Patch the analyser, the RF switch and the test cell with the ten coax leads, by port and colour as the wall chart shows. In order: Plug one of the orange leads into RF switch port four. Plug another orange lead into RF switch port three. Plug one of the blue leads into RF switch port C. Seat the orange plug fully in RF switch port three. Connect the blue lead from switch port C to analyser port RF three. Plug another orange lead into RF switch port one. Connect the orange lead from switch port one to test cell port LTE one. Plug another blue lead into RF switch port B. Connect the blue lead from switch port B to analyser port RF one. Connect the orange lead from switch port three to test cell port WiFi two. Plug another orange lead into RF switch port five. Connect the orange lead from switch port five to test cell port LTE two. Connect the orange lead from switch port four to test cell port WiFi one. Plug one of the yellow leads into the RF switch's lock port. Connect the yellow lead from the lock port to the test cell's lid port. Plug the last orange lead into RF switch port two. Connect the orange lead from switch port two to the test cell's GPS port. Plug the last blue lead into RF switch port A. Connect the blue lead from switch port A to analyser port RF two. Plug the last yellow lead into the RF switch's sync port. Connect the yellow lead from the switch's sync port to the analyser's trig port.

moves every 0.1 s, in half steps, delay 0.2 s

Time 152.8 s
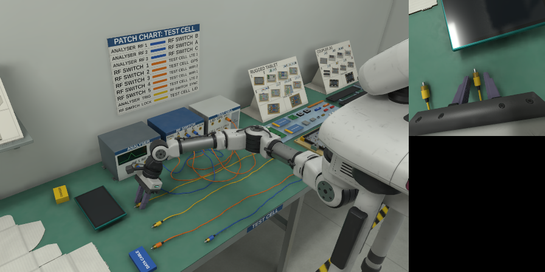C532 R444717471466590474441500580031e554661502

hold
hold
hold
hold
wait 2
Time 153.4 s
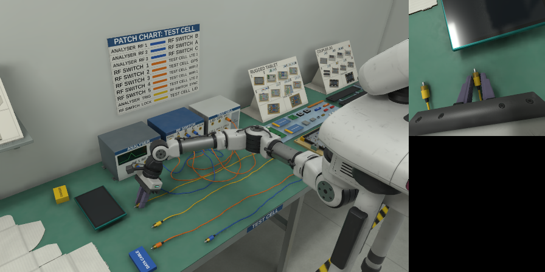C532 R444717471466590474441500580013e554661502

hold
hold
hold
R503484503
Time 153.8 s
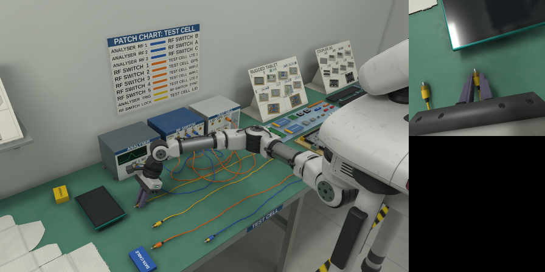C532 R444717471466590474441500580013e554661502

R510462504
R534438503502504501500
R560430502500510500500e556458533
R581436499500516500500e576452540
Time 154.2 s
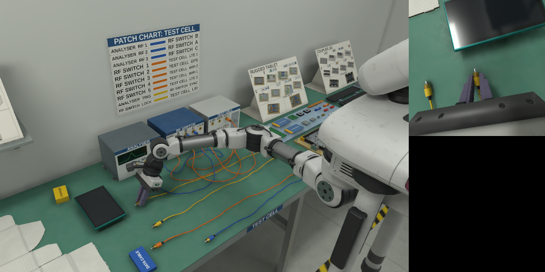C532 R445714472466590474441500580013e555659503

R593450497498522499500
R605464496498528499500
R608466498498530499500e600466529
R609470500500530497500e596464520
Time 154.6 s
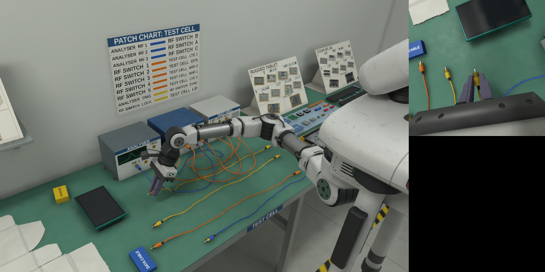C532 R461701472463590479450499587013e570651510

R608474504500530497500e603464516
R610480508498530499500e604474509
R611482512498530499500e609476503
R610484520498532499500e613480495
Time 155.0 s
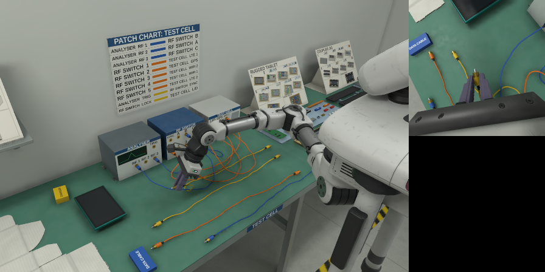C532 R483695472459591488470499596013e591644515

R608484525500532500500e617484488
R607484535500532500500e618486478
R604484545498532499500e617490469
R595486559498532499500e615494463
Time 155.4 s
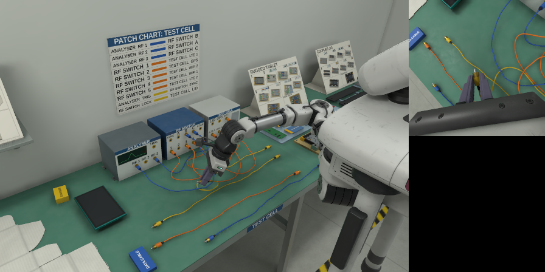C532 R506691476457590497493500600013e615639514

R586486572500532497500e606500460
R570486587501532498500e585498460
R551488600500532500500e563500467
R529490610500532500500e533496481
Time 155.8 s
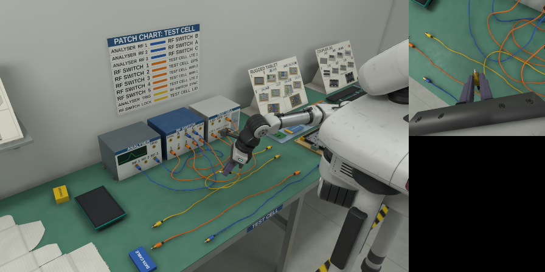C532 R526688488458590507516500599013e639638507

R510490613500532500500e504494495
R492492613501532498500e481490510
R478494611501532498500e462490520
R465496610501532498500e445492526
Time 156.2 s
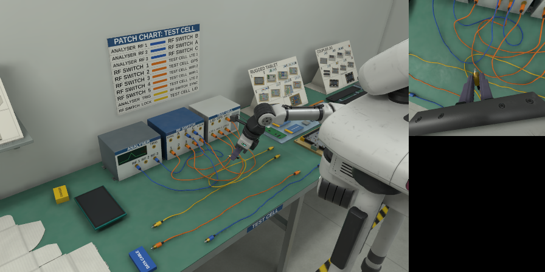C532 R533685510461590516538501592013e647638502

R458498606500532500500e439490527
R450502603502532501500e431490527
R446506601503530500500e422496528
R440510596503528500500e415502527
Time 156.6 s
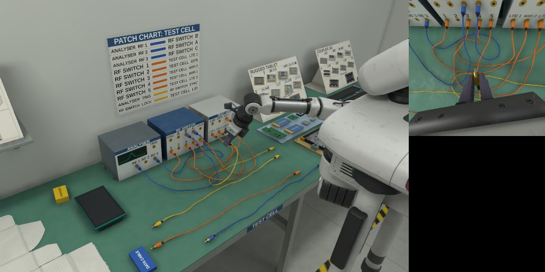C532 R527685533466591524559501581013e637636507

R439516591502526501500e416508523
R443522578502520501500e423514518
R451528566502512501500e429518515
R465528543
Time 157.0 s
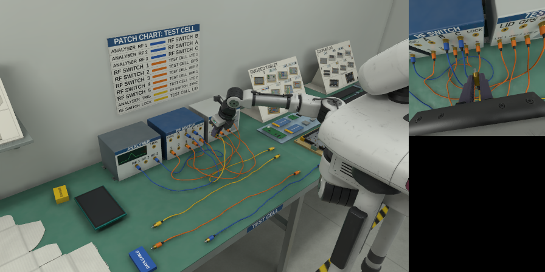C532 R515687553472591531574500567013e620636513

R478524526502502501500
R488514511
hold
hold
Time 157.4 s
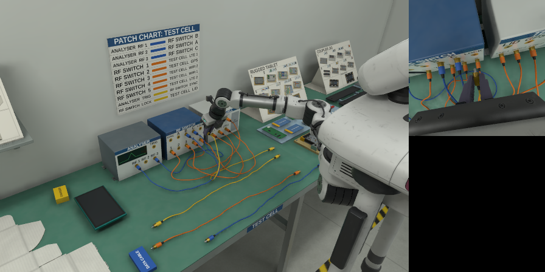C532 R508692563473591533578500563013e610640515

hold
hold
hold
hold
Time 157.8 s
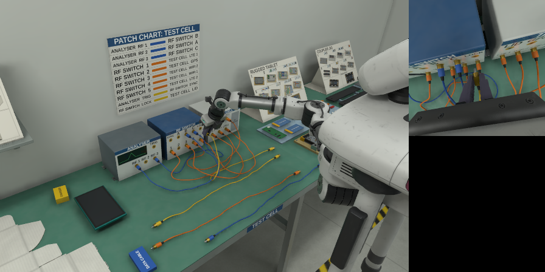C532 R507693564473590533578500563013e609640515

R499500502
R495500512
R490500523
R489500528
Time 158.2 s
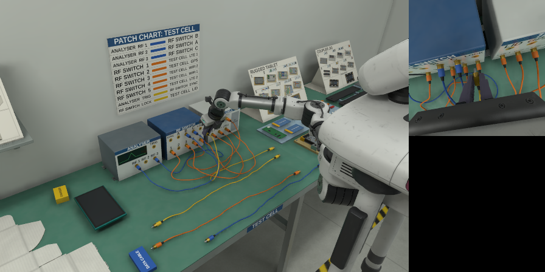C532 R507693564473590533578500563013e609641515

R486500525501500498500
R484500521
R486500519
R484500518
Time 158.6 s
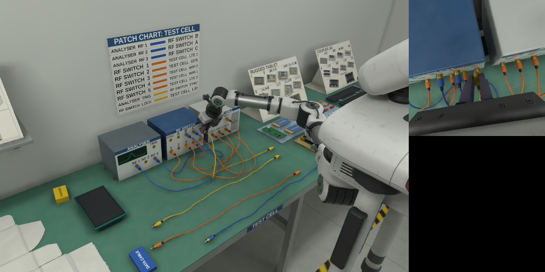C532 R504693569474591533578500563013e604642515

R483500520
hold
hold
R495500503
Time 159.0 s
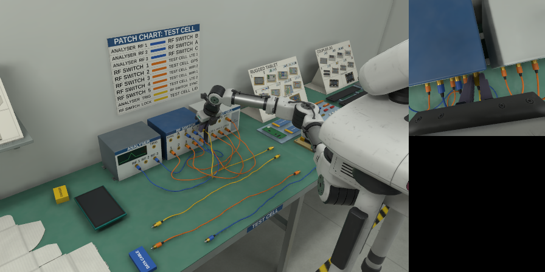C532 R503693572475591532578499563013e600642515

R498500499e511492499
R500500497
hold
hold
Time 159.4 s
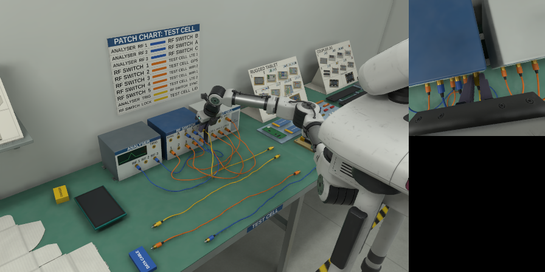C532 R503693572474591533578499563013e601642516

R500500497499500502515
hold
hold
hold
R500498500
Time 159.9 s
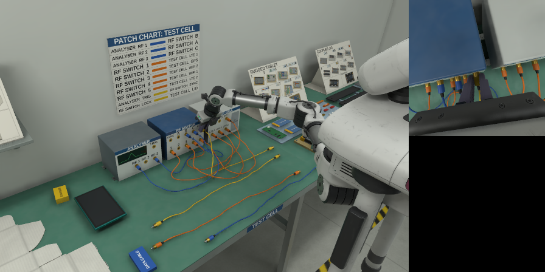C532 R503693572473590533578500562017e601642516

hold
hold
hold
R507484492500500500503
R516466485500502500500
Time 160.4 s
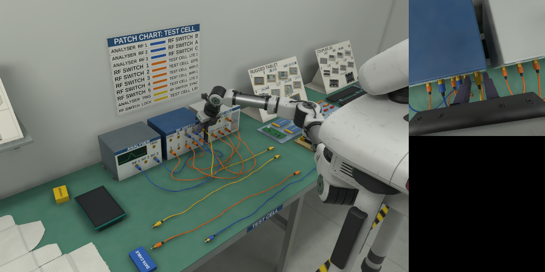C532 R502693571473591533578500563028e602642515

R534452479500512500500
R549452477500522500500
R558462482500530500500e543460490
R562478487498536499500
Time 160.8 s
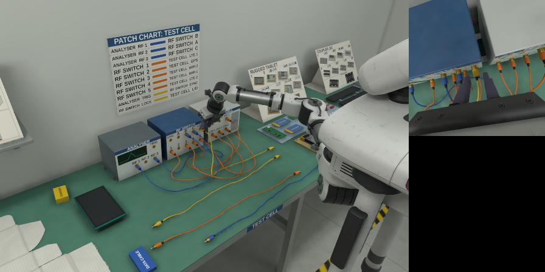C532 R507685568475590535582500558031e606638515

R563490494498538499500
R565496496500538500500
R565502498500538500500
R565504498498538499500e530484489
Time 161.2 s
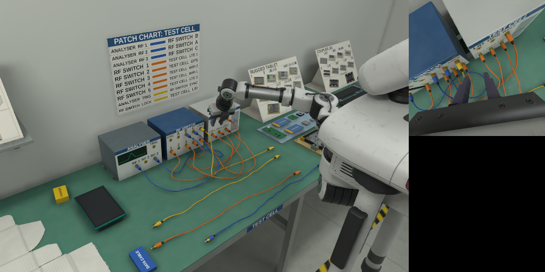C532 R521681566485591540594500535031e614632513

R564508500498538499500e528484490
R562512501500538500500e526490491
R564516503500536500500e528498492
R562516501500536500500e525498493
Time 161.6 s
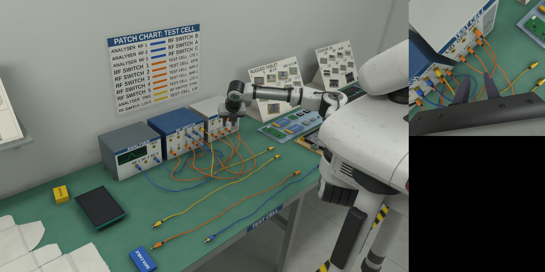C532 R534682565496591542600500508031e621629511

R561518503500538500500e522498493
R561520503498538499500
R561522506498538499500
R560524504500538500500
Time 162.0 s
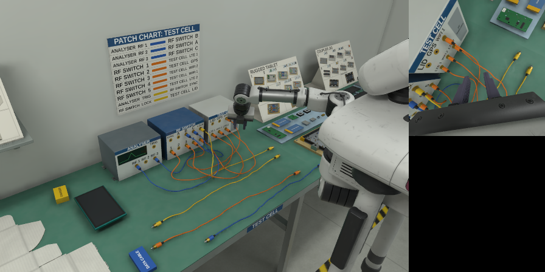C532 R547686566508590542598500481031e627628509

R558526503500538500500
R558528503500536500500e517506496
R557530505500536500500e514504496
R557530505500538500500
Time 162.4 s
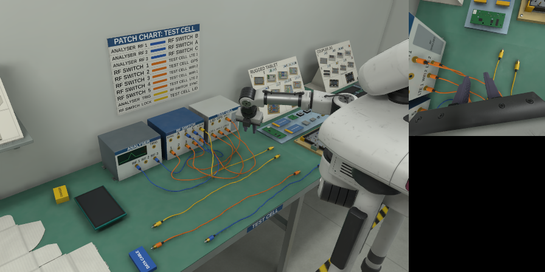C532 R560691567519591538589500455031e631630508

R556532503498538499500
R554534502498536499500
R551538502500532500500
R548540502500526500500
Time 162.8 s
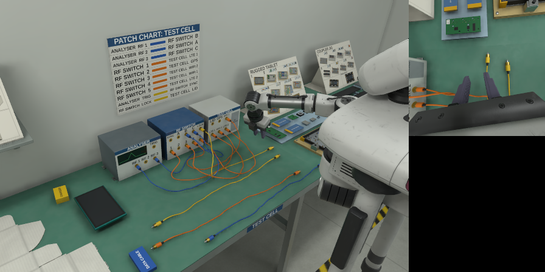C532 R572697568529591531573500432031e634632508

R537536500500516500500e514512496
R524526500
R513514498500502500500
hold
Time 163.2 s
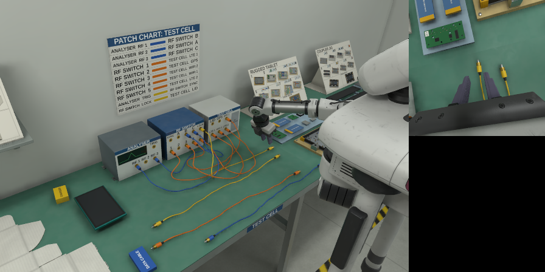C532 R581705568533591526562500421031e638636507

hold
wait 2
R509516505500506500500
R515532510500512500500
R518542510500512500500
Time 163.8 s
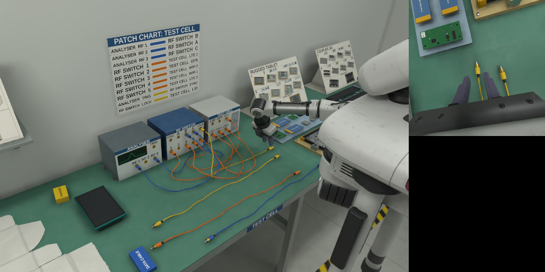C532 R582706568533591526561500421031e639637507

R516542509500510500500
R513536506500506500500
R507526504
R503514503e500502500
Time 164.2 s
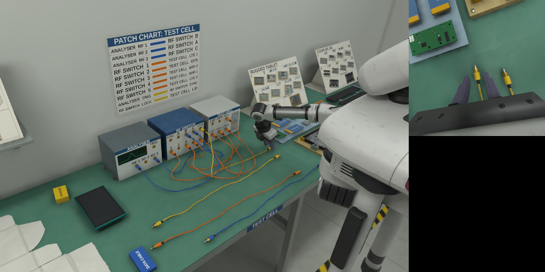C532 R585714570535591523555500416031e639642507

Re496494502
R500504500
R500504500500500500469
hold
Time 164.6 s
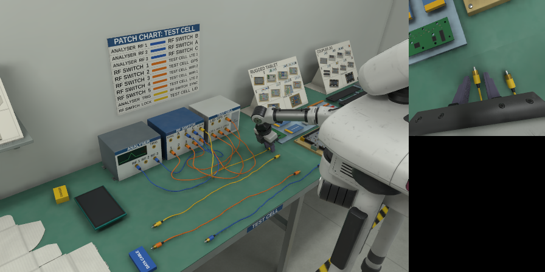C532 R586717570536591523554500416031e638643508

hold
hold
hold
hold
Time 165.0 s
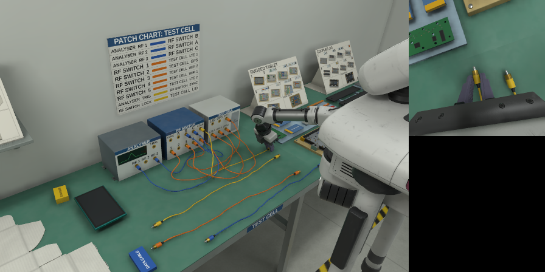C532 R586717571535591523554500416013e638643508

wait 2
R498484496
R498464490
R503444466500494500500
R513438440500486500500
R519440424500474500500e564448455
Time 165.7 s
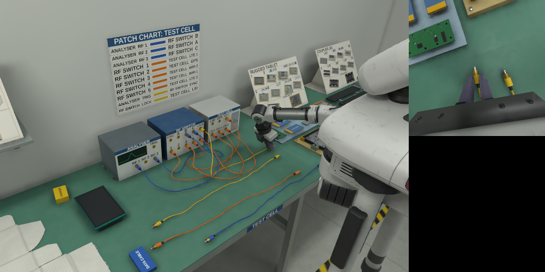C532 R586714570535591523554500416013e639641507

R521448415500466500500e569450446
R521456409498462499500e568456440
R518458407498460499500e565464438
R514460406498460499500e562468435
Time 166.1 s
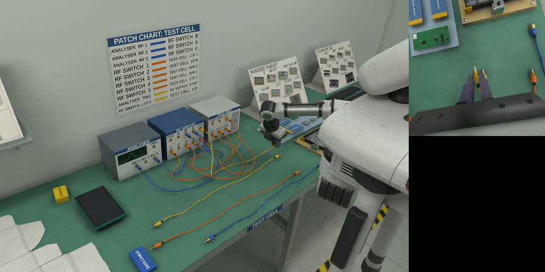C532 R589702555531591529568501426013e651632499

R507460407500460500500e557472435
R490464414500462500500e539478449
R474466427497464500500e519480469
R450474454497466500500
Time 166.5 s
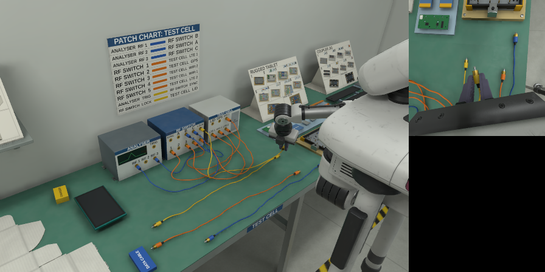C532 R592693535522590537586500449013e664625485

R429480483500466500500
R415488516500464500500
R409494537500462500500e448506553
R411500553500460500500e448510550
